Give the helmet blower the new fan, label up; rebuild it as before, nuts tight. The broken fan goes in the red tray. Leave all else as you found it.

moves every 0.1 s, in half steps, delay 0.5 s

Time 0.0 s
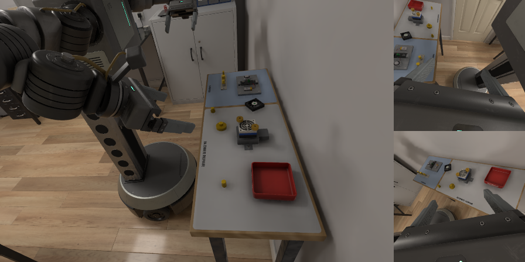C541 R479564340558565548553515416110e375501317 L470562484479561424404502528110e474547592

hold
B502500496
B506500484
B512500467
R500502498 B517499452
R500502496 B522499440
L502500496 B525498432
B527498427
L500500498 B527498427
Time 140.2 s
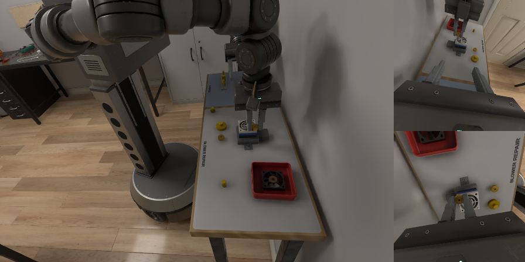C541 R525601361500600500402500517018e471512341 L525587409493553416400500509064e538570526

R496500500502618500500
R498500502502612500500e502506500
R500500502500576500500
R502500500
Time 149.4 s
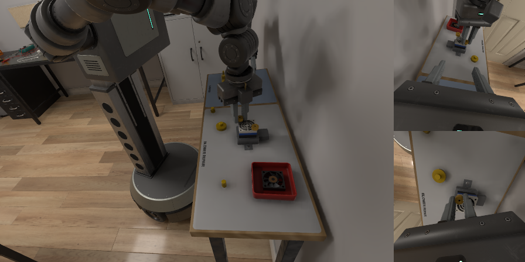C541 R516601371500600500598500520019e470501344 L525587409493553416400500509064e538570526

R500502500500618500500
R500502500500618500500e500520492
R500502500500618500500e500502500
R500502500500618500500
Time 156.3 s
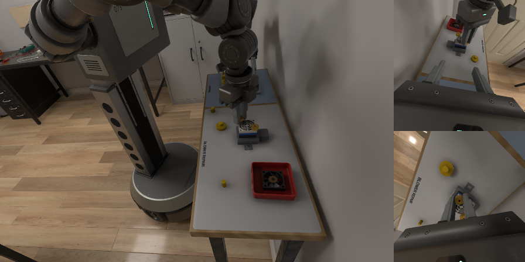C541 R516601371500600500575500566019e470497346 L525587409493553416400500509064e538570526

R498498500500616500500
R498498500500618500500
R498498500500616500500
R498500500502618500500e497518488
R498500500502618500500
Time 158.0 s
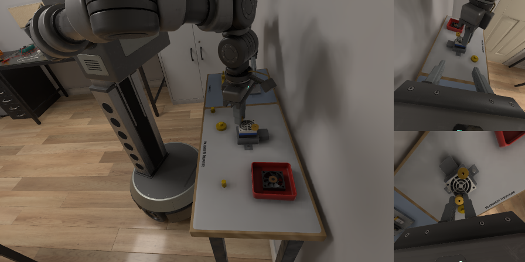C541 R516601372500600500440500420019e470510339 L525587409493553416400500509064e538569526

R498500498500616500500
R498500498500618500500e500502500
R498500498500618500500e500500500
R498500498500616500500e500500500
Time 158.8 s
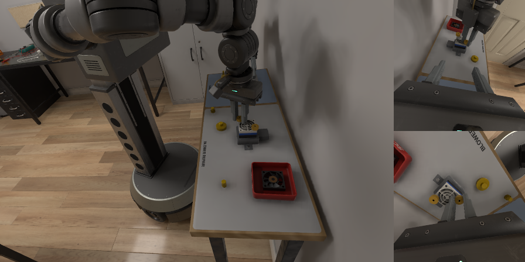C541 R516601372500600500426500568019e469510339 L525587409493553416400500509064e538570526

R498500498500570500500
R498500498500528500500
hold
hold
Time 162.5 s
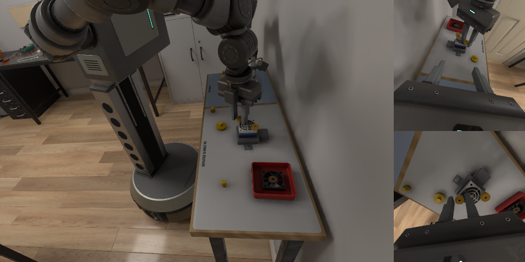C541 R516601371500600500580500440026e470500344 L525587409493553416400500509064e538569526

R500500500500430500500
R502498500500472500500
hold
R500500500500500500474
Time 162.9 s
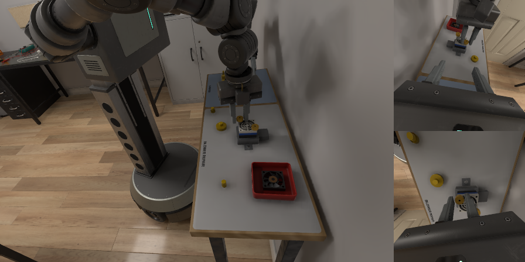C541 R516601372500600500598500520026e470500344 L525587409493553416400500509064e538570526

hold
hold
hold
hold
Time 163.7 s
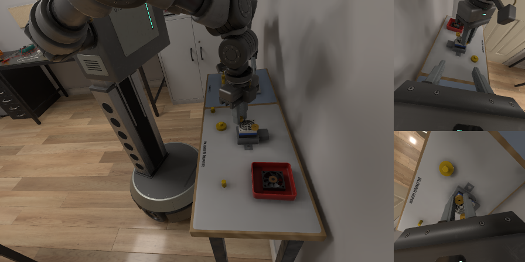C541 R516601371500600500575500566019e470498346 L525587409493553416400500509064e538569526

R498500500500616500500
R498500500500616500500
R498500500500616500500
R498500500500618500500
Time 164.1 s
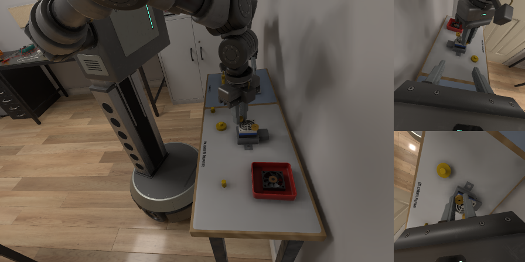C541 R516601371500600500588500548018e470498345 L525587409493553416400500509064e538569526

R498500500500616500500
R498500500500618500500e498518490
R498500500500616500500
R498500500500618500500e498514492
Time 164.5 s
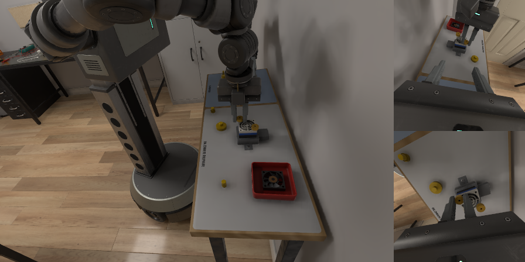C541 R516601371500600500595500468018e470504342 L525587409493553416400500509064e538569526

R498500498500616500500e498502496
R498500498500618500500
R498500498500618500500e498494500
R498500498500618500500
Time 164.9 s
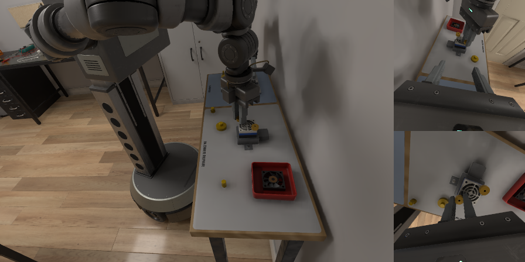C541 R516601372500600500540500408018e470508340 L525587409493553416400500509064e538570526

R498500498500618500500e498498498
R498500498500618498500e498496498
R498500498500616498500
R498500498500618500500e500496502
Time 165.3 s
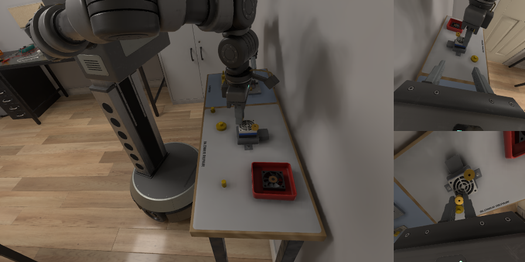C541 R516601372500600500459500409018e470510339 L525587410493553416400500509064e538569526

R498500498500618500500
R498500498500616500500e500494502
R498500498500616500500e500494502
R498500498500618500500
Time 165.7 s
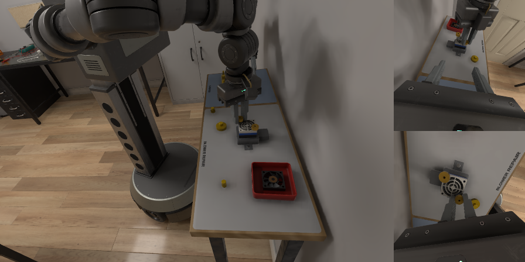C541 R516601372500600500405500470018e470510339 L525587409493553416400500509064e538569526

R498500498500616500500e500500500
R498500498500618500500
R498500498500618500500e500500500
R498500498500616500500e498498498
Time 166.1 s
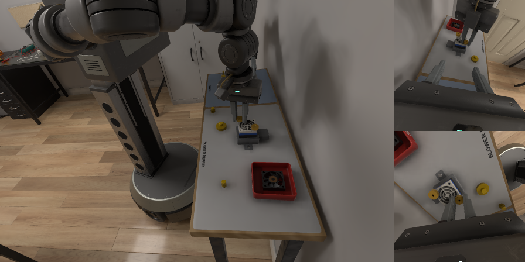C541 R516601372500600500414500550018e470510339 L525587409493553416400500509064e538570526

R498500498500610500500
R498500498500572500500e498504496
R498500498500528500500
hold
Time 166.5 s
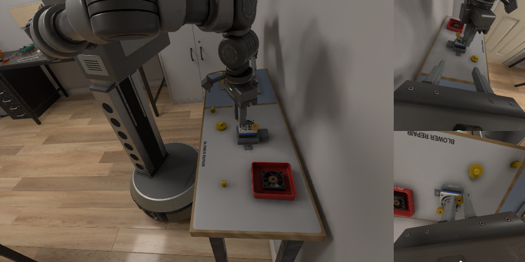C541 R516602372500600500480500598018e470510339 L525587409493553416400500509064e538569526

R498500498500500500500
R498500498500500500510
R498500498500500500508
hold
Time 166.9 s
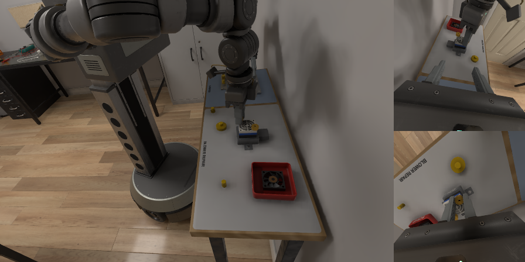C541 R516602372500600500541500591018e470511339 L525587409493553416400500509064e538570526

hold
R500500502500490500500
R500500502500452500500
R500500502500410500500
R500498500500388500500e500474510
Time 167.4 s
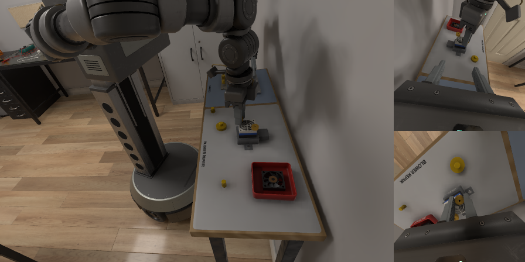C541 R516602371500600500542500591028e470511339 L525587409493553416400500509064e538570526

R500498500500384500500
R500498500500384500500
R500500502500382500500e500478510
R500500500500384500500
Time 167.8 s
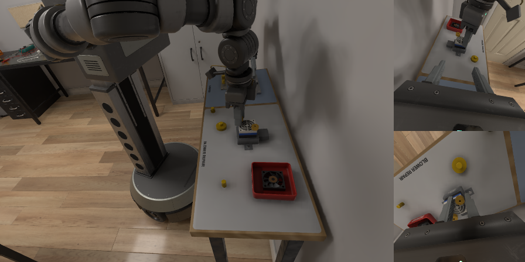C541 R516602371500600500530500596026e470511339 L525587409493553416400500509064e538570526

R500500498500382500500e501474514
R498500500500382500500
R500498500500384500500
R500500500500382500500e500494504
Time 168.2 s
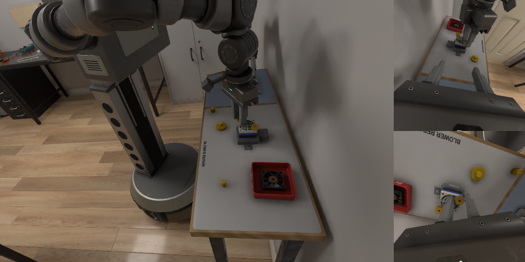C541 R516602371500600500450500587026e470506341 L525587409493553416400500509064e538570526

R500500500500382500500
R498500500500386500500e500502498
R500498500500384500500
R500500500500384500500e500506496
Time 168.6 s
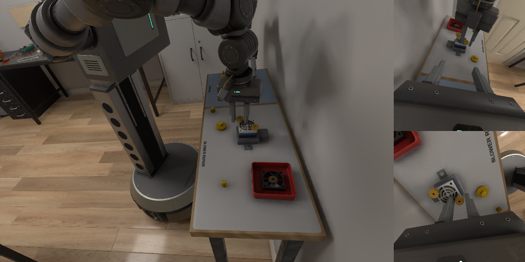C541 R516602371500600500402500522026e470501344 L525587409493553416400500509064e538570526

R500500500500382500500
R500500500500384500500e498506494
R500498500500382500500
R498500500500382500500e500502498
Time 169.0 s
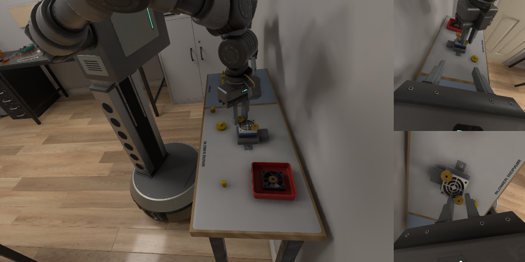C541 R516601371500600500419500442026e470500344 L525587409493553416400500509064e538570526

R500500500500382500500
R500500500500384500500e500506496
R500500500500382500500
R498500500500384500500e498504496
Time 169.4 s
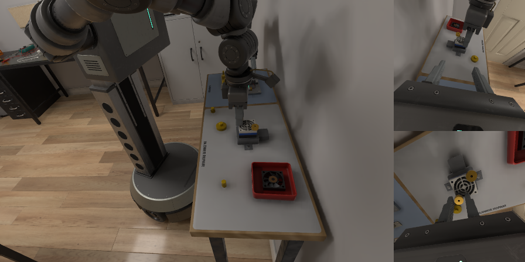C541 R516601371500600500488500401026e470500344 L525587409493553416400500509064e538570526

R500498500500382500500
R500500500500384500500e500500500
R500500500500382500500
R500500500500382500500e500492504
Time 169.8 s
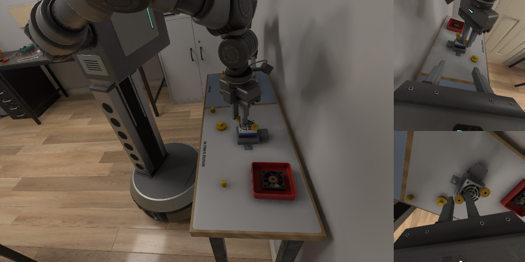C541 R516601371500600500566500425026e470500344 L525587409493553416400500509064e538569526

R500500500500390500500
R500500500500430500500
hold
hold
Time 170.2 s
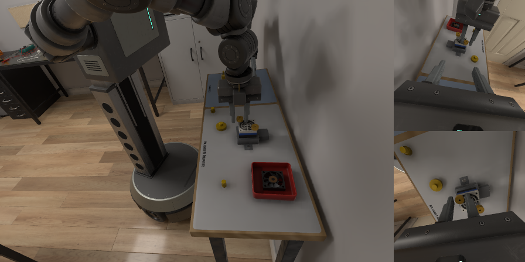C541 R516601371500600500600500499026e470500345 L525587409493553416400500509064e538570526

R500500500500500500474
hold
hold
hold
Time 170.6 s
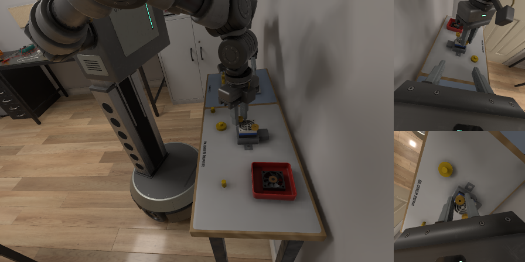C541 R516602371500600500576500564026e470498346 L525587409493553416400500509064e538569526

hold
hold
hold
hold
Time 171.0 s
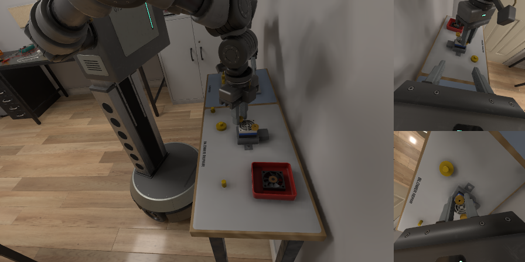C541 R516602372500600500575500566019e470498346 L525587409493553416400500509064e538570526

R498500498500548500500
R498500498500594500500
R498500498500616500500
R498500498500616500500
R498500498500618500500
R498500498500618500500
R498500498500618500500e500518492
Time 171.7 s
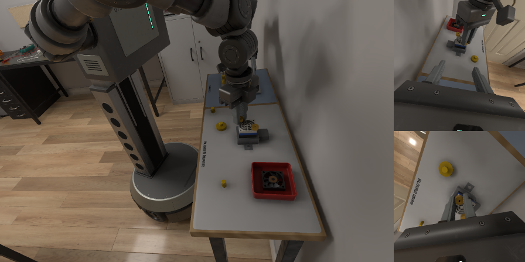C541 R516602372500600500582500557018e470498345 L525587409493553416400500509064e538570526

R498500498500618500500
R498500498500618500500
R498500498500618500500
R498500498500616500500
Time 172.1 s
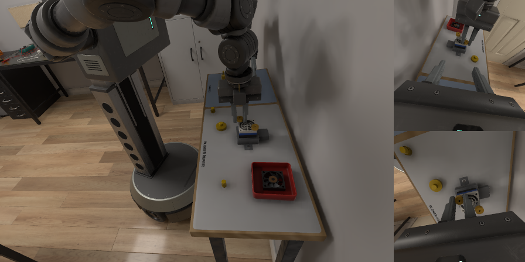C541 R516602372500600500598500479018e470503342 L525587409493553416400500509064e538569526

R498500498500616500500e500502498
R498500498500616500500
R498500498500616500500e498502496
R498500498500618500500e498496500
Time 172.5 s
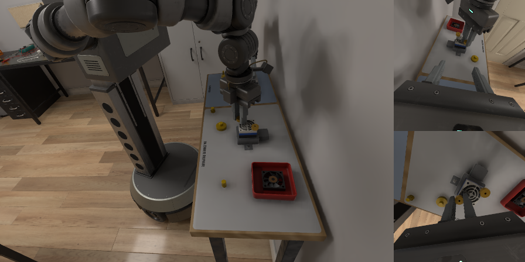C541 R516602372500600500549500413018e470508340 L525587409493553416400500509064e538570526

R498500498500618500500
R498500498500618500500e498498498
R498500498500616500500e498496498
R498500498500616500500e500494502
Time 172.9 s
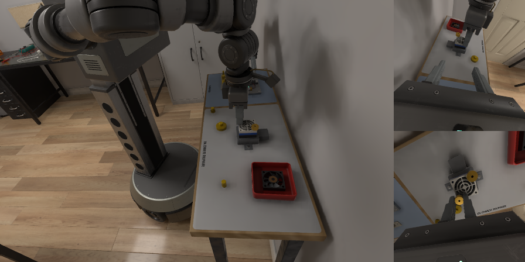C541 R516602372500600500469500405018e470510339 L525587409493553416400500509064e538569526

R498500498500618500500e498498498
R498500498500618500500e498498498
R498500498500618500500e500494502
R498500498500618500500
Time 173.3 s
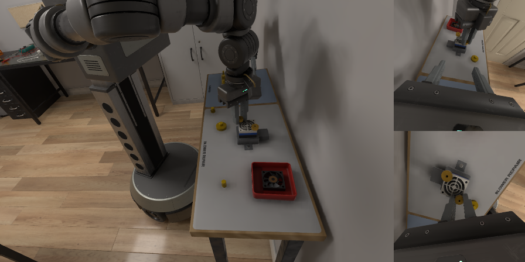C541 R516602372500600500408500460018e470510339 L525587409493553416400500509064e538570526

R498500498500616500500e500504498
R498500498500616500500e500500500
R498500498500618500500
R498500498500616500500e500508498
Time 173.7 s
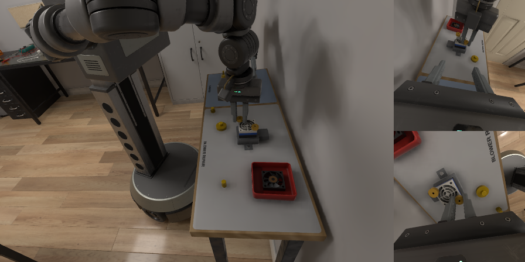C541 R516602372500600500409500541018e470510339 L525587409493553416400500509064e538570526

R498500498500608500500e502498504
R498500498500572500500
R498500498500528500500
hold
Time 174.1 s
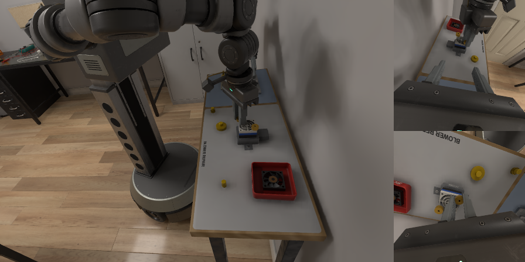C541 R516602372500600500470500595018e470510339 L525587409493553416400500509064e538569526

hold
R498500498500498500510
R498500498500498500508
hold
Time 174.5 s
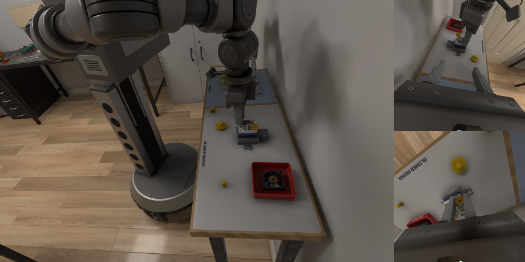C541 R516602372500600500539500592018e469511339 L525587409493553416400500509064e538570526

hold
R500500502500492500500
R500500502500454500500
R500498502500412500500e502480510
